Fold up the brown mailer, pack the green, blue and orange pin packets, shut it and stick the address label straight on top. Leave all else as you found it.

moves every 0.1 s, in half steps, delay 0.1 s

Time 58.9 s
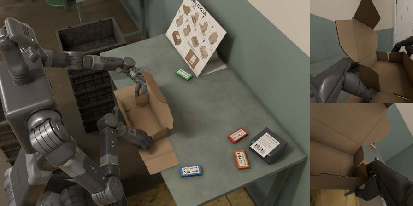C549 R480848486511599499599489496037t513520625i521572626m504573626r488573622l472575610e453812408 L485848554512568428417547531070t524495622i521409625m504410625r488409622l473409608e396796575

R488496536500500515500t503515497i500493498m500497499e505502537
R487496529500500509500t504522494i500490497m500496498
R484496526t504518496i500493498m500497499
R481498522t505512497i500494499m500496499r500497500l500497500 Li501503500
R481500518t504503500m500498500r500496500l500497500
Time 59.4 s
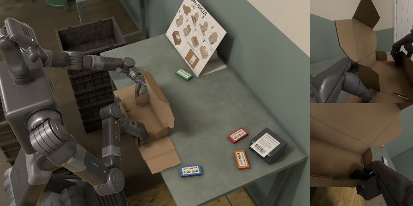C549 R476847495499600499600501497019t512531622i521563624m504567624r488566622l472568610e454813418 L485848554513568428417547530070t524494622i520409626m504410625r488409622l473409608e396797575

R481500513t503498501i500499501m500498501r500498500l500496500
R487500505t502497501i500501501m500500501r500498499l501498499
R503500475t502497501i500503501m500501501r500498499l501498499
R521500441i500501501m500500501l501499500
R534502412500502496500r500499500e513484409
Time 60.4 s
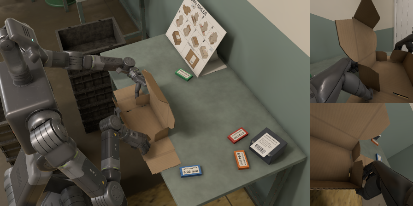C549 R479847479503600500600497497026t515526624i521567625m504568625r487568621l473568610e454810402 L485848554512569428417547530070t524494622i521409625m504410625r488409622l473409608e396796575

hold
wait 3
R500500500
hold
Li502503500
hold
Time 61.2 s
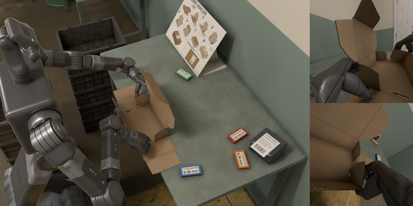C549 R479847479503600500600497497030t515524625i521570625m504569625r487570622l473572610e454811402 L485848554512568428417547530070t524494622i521409625m504410625r488409622l473409608e396796575

hold
R516492490506476487500t500495500i500505500m500505500r500505500l500505500
R530484479513454473500t500489500i500510500m500511500r500511500l500510500
R537478469514442465500t500484500i500515500m500514500r500512500l500515500
R533478467514440465500t500484500i500515500m500515500r500514500l501513499 Li500503500
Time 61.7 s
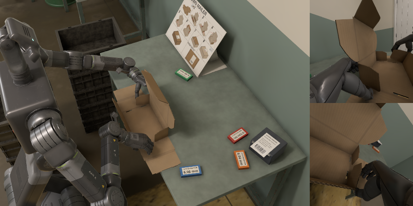C549 R483845477515599506597485516044t515518625i521576625m504576626r487577622l472579610e455807393 L485848554512568428417547530070t525494622i522409625m504410625r488409622l473409608e396797575

R530478468514440465500r500511500e510414388
R529480467516440466500e504408396 Li500503501
R524482463516442466500l500501500
R517490459518446466500
R503502460521460470500l499501500
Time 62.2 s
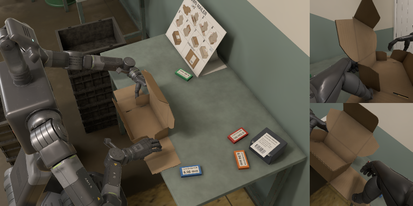C549 R491840469535588531569453556069t515504625i521589625m504589626r487589622l473590609e457787367 L485848554512569428417547531070t524494622i521409626m504410625r488409622l473409608e396797575

R489516462522474477500l499501500
R481524465523484480500
R483528466524486480500l500501500e475504488
R487542465528486478500e493514506 Li501502500
R491558467532484473500e500536524
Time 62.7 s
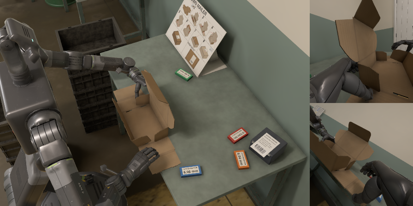C549 R489844460544571555545430556070t515504625i521589625m504589626r487590622l472591609e447782357 L485848554513569428417547530070t524494622i521409626m504410625r488409622l473409608e396797575

R505548485527486480500
R525520507
R544500520
R546496524
R536474517
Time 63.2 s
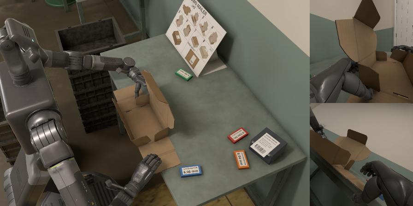C549 R495851460546557568532418547070t515504625i521589625m504589626r487590622l473590609e450789364 L485848554512569428417547531070t524494622i521409626m504410625r488409622l473409608e396797575

R517446510497496501500
R503418512495492502500
R496402522494490504500
R488398541494488504500 Li501502500
R481404555494488504500
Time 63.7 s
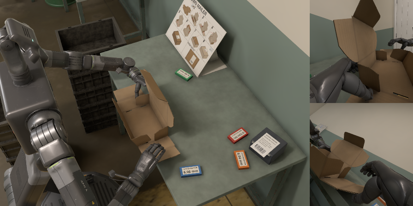C549 R496834464542560568531420552071t515503624i521589625m504589626r487590622l473590609e452780359 L485848554513568428417547530070t524494622i521410626m504410625r488409622l473409608e396797575

R476416570493488506500t500502500
R471430581493488506500
R463446593494486504500t500503500
R458462600494486504500
R468478578495490502500t501503500
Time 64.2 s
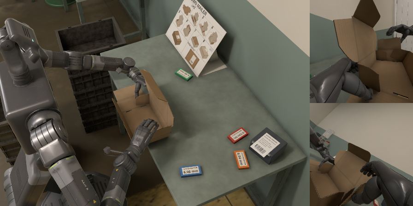C549 R487815486531566568528425560070t514504624i521589625m504589626r487590622l473590609e457782363 L485848554513568428417547530070t524494622i521410625m504410625r488409622l473409608e396797575

R483490541495496502500
R506510478495508502500
R525526417497518503500
R517538378494536499500
R492538370488552497500t502501500 Li500502500
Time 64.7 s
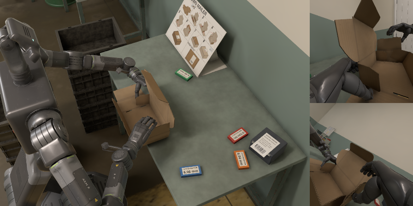C549 R488818480534569563533428561068t514506624i521589625m504589626r487590622l473590609e457780362 L485848554512568428417547530070t524494622i521409625m504410625r488409622l473409608e396797575

R489532385486556496500e469462463
R510528403486550496500t500499500
R530526417488544497500
R536530422489540499500t499498500
R525548446491536500500
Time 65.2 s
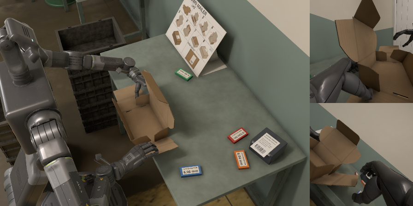C549 R490825452558573537555432549069t515505624i521589625m504589626r487590622l473590609e448772352 L485848553512569428417547531070t524494622i521409625m504410625r488409622l473409608e396796575

R509570480492532498500
R499562502492522498500
R497532505 Li501502500
hold
hold
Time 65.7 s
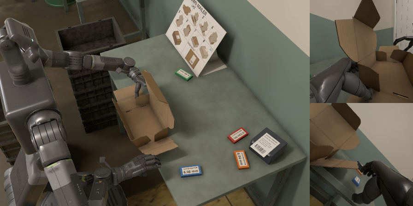C549 R492837447564574522563434542069t515505624i521589625m504589626r487590622l473590609e445782356 L485848553512569428417547531070t524494622i521409625m504410625r488409622l473409608e396796575

R503522497500488524500
R504540495502476547500 Li501502501
R499536513508476550500
R486520535513482535500 Li502502501
R477492555519492502500e498530514
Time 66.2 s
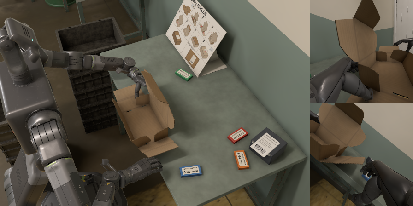C549 R491844449538587531572451549069t515505624i521589625m504589626r487590622l473590609e448775354 L485848553512569428417547531070t524494622i521409626m504410625r488409622l473409608e396796575

R476468562522504473500e482560525
R477456555515514467500
R478454547503522475500
R471462553491538487500
R458470567484554492500i501500500e459632611
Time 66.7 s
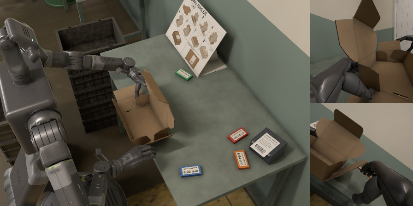C549 R485834463558575532567434535069t515505624i521589625m504589626r487590622l473590609e442793363 L485848553512569428417547530070t524494622i521409626m504410625r488409622l473409608e396797575

R449478576481562498500e445646657
R455490578480564495500e432632685 Li500503499
R463502580480566495500e427604700
R474504574482566496500e428568698
R488504565482564501500e418536687
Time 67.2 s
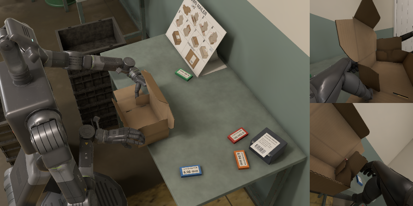C549 R475832478566575489575435507069t515504624i521589625m504589626r487590622l473590609e430819398 L485848553512569428417547531070t524494622i521409625m504410625r488409622l473409608e396797575

R514502551484546497500e444514639
R538498542485518489500i500501500
R541496530487466485500 Li501502501
R522502524488416488500 Li501503501
R501512516481396502500e573474342
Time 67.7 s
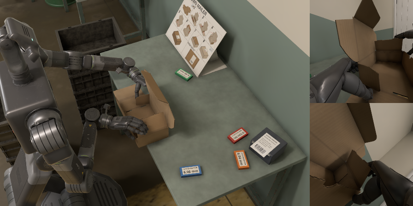C549 R480831489570567474570429508072t514503624i521590625m504589626r487590622l473590609e422823424 L485848554512568428417547530070t524494622i521409625m504410625r488409622l473409608e396797575

R494518517473400516500t502502501e585458363
R494520517460416524500t502503501i500499500e587452404
R495520515454432523500i501498500e583454439
R497522505448438522500t501500500i501499500
R501524494443440522500t500503500i501497501m500499500r500495500l500496500
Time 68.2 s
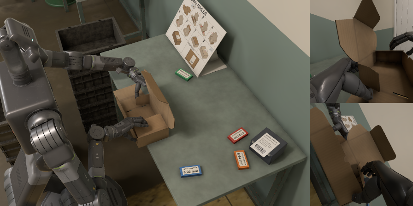C549 R478836494565576505549452573070t516504625i520591625m504589626r487590622l473590609e442814395 L485848554513568428417547530070t524494622i521409625m504410625r488409622l473409608e396796575

R505522480445448523500t499506500i501496501m500498500l500496500
R509516476451458524500l500497500
R524510487462472524500t499506500i500495500m500498500r500497500l499500499
R540504508473488520500t500496500i500499500m500502500r500505500l499506498
R545498521488498512500r500505500
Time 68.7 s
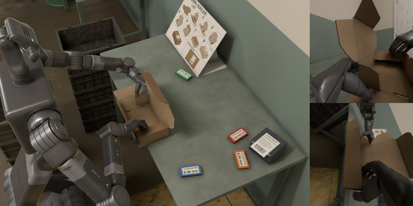C549 R480840490549587494521494598062t515510625i521588626m504587625r487584622l473582611e462801391 L485848554513568428417547530070t524494622i521409625m504410625r488409622l473409608e396797575

R533494524505500503500
R517496517512498499500m499501500l499506498
Rl499506498e503496497
R504500502t500501500
hold
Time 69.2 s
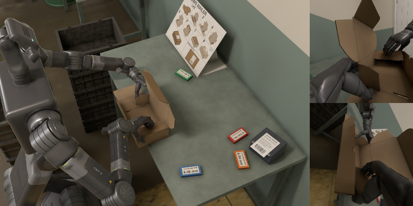C549 R485839494547588497520493598072t515503625i521590626m504590625r487589622l473587610e466799394 L485848554512568428417547530070t524494622i521409625m504410625r488409622l473409608e396797575

Ri501499499
R504502502499496497500t501502499 Li501503501
R510508502494478489500
R516514503491462481500
R518514504491460481500
R517512501493466481500t500500501m501500500
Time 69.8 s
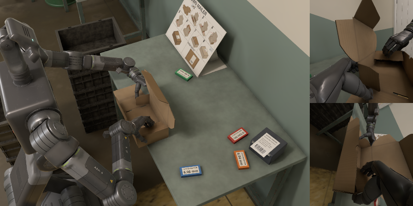C549 R487840495554584501506495600069t515505624i521589625m503590625r487589622l473588610e468796393 L485848554513568428417547530070t524494622i521409626m504410625r488409622l473409608e396797575

R513510500497470483500i500500501
R512512497496472485500 Li501504500
R514510498496474485500
R514508498496474485500
R515508496497474483500
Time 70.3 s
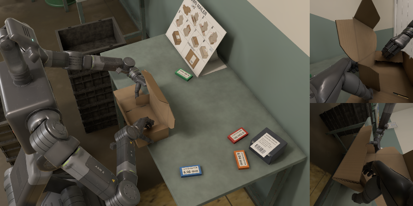C549 R491843496565575515476501597070t515505625i521590625m504590625r487589622l473588610e472790389 L485848554513568428417547530070t524494622i521409626m504410625r488409622l473409608e396797575

R515508496498476486500i500498500
R511506494499482488500 Li501503499
R510504493499488493500i500497500
R506502492
R503502493498498499500i500496501
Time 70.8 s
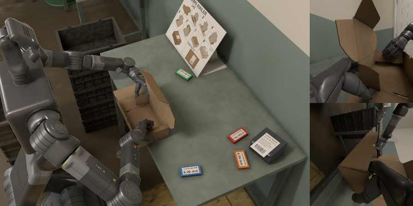C549 R494844495568568525461505592071t515505625i521591625m504590625r487589622l473588610e473786387 L485848554512568428417547530070t524494622i521409625m504410625r488409622l473409608e396797575

R502502492498500499500i500495501 Li501503501
R502500492
R502500492498500499500i500494500
R501500494
R501500494
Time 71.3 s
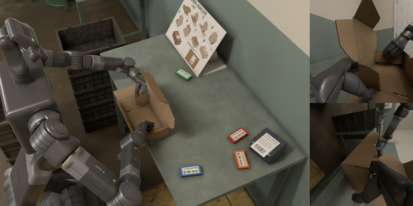C549 R494844493569568525460506591070t515505625i521591626m504590625r487589622l473588609e473785385 L485848554512568428417547530070t524494622i521409625m504410625r488409622l473409608e396797575

Ri500495500
hold
Li501503501
hold
hold
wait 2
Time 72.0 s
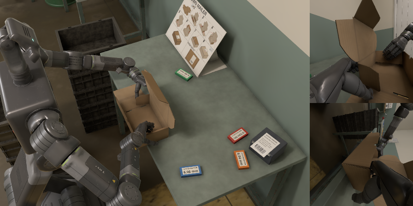C549 R494844492569568525460507591069t515505625i521589625m504590625r487589622l473588609e473785385 L485848554513568428417547530070t524494622i521409626m504410625r488409622l473409608e396797575

Ri500496500
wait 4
Ri501497501 Li500503499
hold
R501498498
hold
Ri500497500
R502498501 Li501503501
hold
hold
Ri500497500
Ri500497499
hold
hold
hold
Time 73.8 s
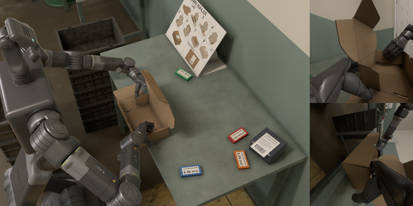C549 R494844492569568525460507591069t515505625i521589625m504590625r487589622l473588609e473785385 L485848554512568428417547530070t524494622i521409625m504410625r488409622l473409608e396797575

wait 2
R500508500
R500518500i500498501
R501522498
R501522498
R500522500
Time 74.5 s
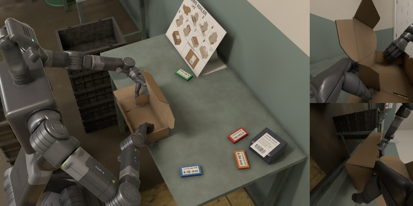C549 R494847492569568525460507591069t515505625i521589625m504590625r487589622l473588609e472786385 L485848554512568428417547530070t524494622i521409625m504410625r488409622l473409608e396797575

R500522500
R501520498
hold
Ri501499500
hold
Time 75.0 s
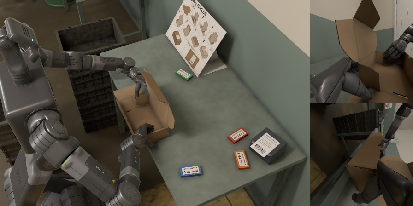C549 R494848493567570525460506591069t515505625i521588626m504590625r487589622l473588609e472787386 L485848554513568428417547530070t524494622i521409625m504410625r488409622l473409608e396797575

Li501503501
Ri500499500
hold
Ri500499500
hold
Li501503500
hold
Ri501499500
hold
hold
Ri500499500 Li501503500
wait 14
R502500501500500500500
hold
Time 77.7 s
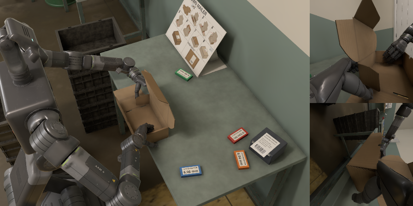C549 R494849493567570525460506591070t515505625i521589625m504590625r487589622l473589609e473787386 L485848554513568428417547530070t524494622i521409625m504410625r488409622l473409608e396797575

Ri500498501
hold
Li501503500
R502500501500500500500
hold
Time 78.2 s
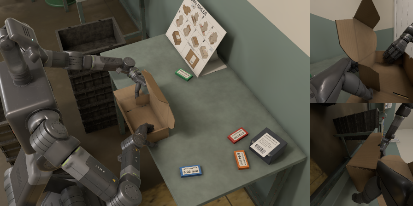C549 R494848493566571525460506591070t515505625i521589626m504590625r487589622l473589609e473786386 L485848554513568428417547530070t524494622i521409625m504410625r488409622l473409608e396797575

Ri500498500
hold
Rt500498500i500500499m500501500r500502500l499504499
Rt500496500i500502500m500503500r500503500l499506498
Ri500502500r500503500
Ri501502500l500503499
hold
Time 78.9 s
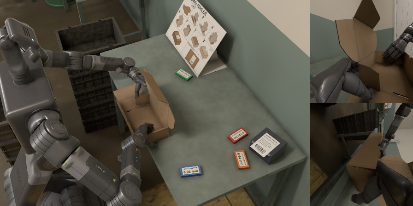C549 R494848493566571524460506591075t515502625i521592626m504592625r487592622l472593608e473786386 L485848554512568428417547530070t524494622i521409625m504410625r488409622l473409608e396797575

hold
R500500500
Rt500502500i500499500m500497500r500497500l500497501
Rt500504500m500495500r500495500l500496502
hold
Rt500504500m500495500r500495500l500494501
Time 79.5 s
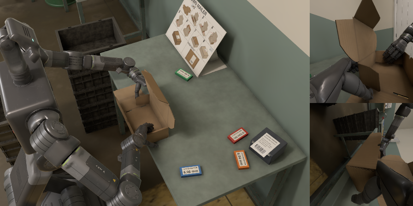C549 R494848493566571524460506591074t515503625i521593625m504590625r487590622l472592608e473786386 L485848554512568428417547530070t524494622i521409625m504410625r488409622l473409608e396797575

Rt500504500m500495500r500495500l500496500
Rm500495500r500495500l500498500
Rt500503500m499500500r500495500l500501499 Li501502501
Rt500504500m500501500r500495500l499503498
Rr500495500l499503498
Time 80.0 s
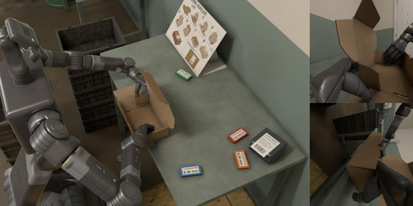C549 R493848493566571524460506591067t515508625i521593625m504585626r487583622l473582611e473786386 L485848554512568428417547530070t525494622i521409625m504410625r488409622l473409608e396797575

Rt500504500r500495500l499504498
Rt500504500r500495500l499508498
Rt500504500r500495500
Rt500504500r500495500
Rt500504500r500499500
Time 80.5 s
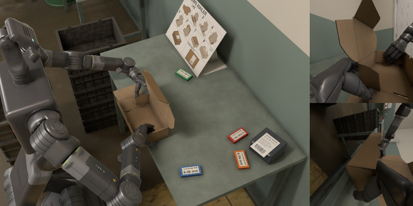C549 R493848493566571524460506591062t515513625i521593625m504586626r487576622l473588610e473786386 L485848554513568428417547530070t525494622i521409626m504410625r488409622l473409608e396797575

Rr500501500
Rt499504500r500501500 Li500503499
hold
Rt500503500
Rt500503500
Rt500503500
Rt500503500 Li501502501
Rt500503500
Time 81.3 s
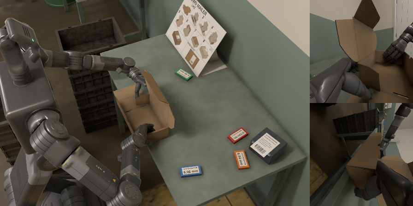C549 R493848493566571524460506591053t515522625i521593625m504586626r487576622l472590609e473786386 L485848554512568428417547531070t524494622i521409625m504410625r488409622l473409608e396797575

Rt500503500
Rt500503500
Rt500503500
Rt500503500
Rt500504500
hold
Rt500504500
Rt500503500
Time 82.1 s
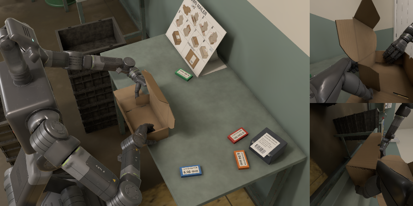C549 R493848493566571524460506591047t515528625i521593625m504586626r487576622l472590609e473786386 L485848554512568428417547530070t524494622i521409625m504410625r488409622l473409608e396797575

Rt500503500 Li501503500
Rt500503500
hold
Rt500503500
Rt499503500
Rt499504500
Rt500505498i500495501m500498500r500508500
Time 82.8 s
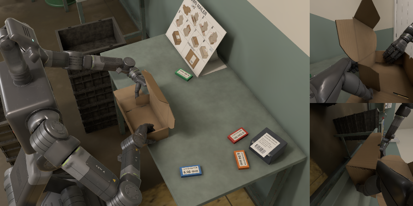C549 R493848493566571524460506591041t515534625i521593625m504586626r487576622l472590609e473786386 L485848554512568428417547530070t524494622i521409625m504410625r488409622l473409608e396797575

Rt502516493i500488501m500495499
Rt503526488i499482500m500491498l500499500
Rt503526488
Rt503526488i500489499m500494499r500496499 Li501502501
Rt503527488i500493499m500495500l500498501
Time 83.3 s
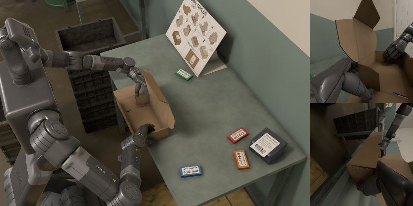C549 R494848492567571523461507592025t516539623i520580626m504578624r487584622l472589609e473786386 L485848554512568428417547530070t524494622i521410625m504410625r488409622l473409608e396797575

Rt503527488i500493499
Rr500496500
Rl500501500
Rr500496500
Rr500500501
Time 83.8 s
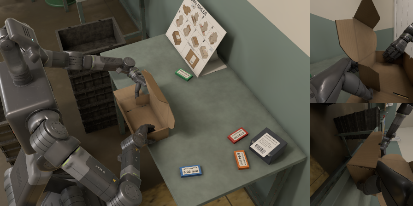C549 R494848492567571522462507592023t516540623i521580625m504576624r487577621l472588610e473786386 L485848554513568428417547530070t524494622i521409626m504410625r488409622l473409608e396797575

Rr500503500
hold
Rr500502500
Rr500497500 Li501503499
hold
hold
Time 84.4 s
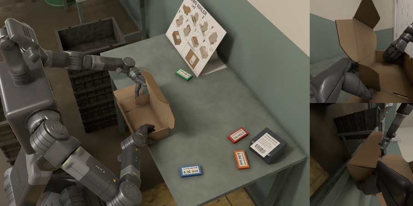C549 R494848492567571522462507592023t516540623i521580625m504576624r487578621l472588610e473786386 L485848554513568428417547530070t524494622i521410625m504410625r488409622l473409608e396797575

R498502504504496495500t502525488r500502500
R499504502504496491500m500497499
R499500502 Li501502501
R498496504r500499500
R498492504r500498500
